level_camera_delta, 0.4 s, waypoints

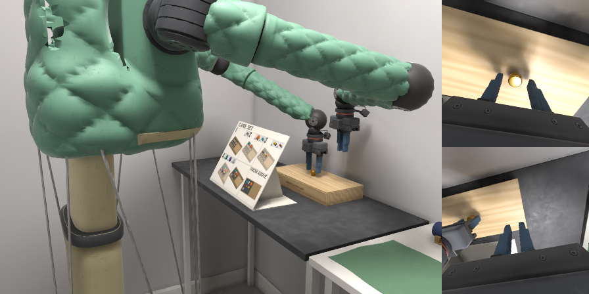R 459 329 1463, 0 100 0, 44 1 -90, 16. L 387 451 1611, -1 100 0, 45 0 -89, 50. Base. Camera 537, 0 21 98, 100 1 0

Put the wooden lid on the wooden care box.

R500499499500500500567 L500419500500500500536 B500500500
